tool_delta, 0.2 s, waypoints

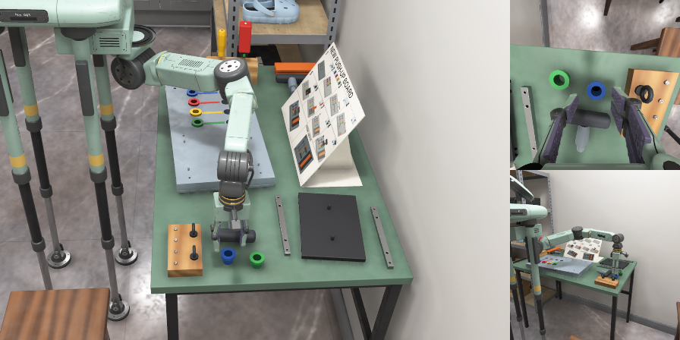R 5 1122 1057, 0 100 0, -99 0 -17, 54. Base. Camera 1197, 4 64 77, 100 -6 0

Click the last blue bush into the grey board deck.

R501501504 B500500500
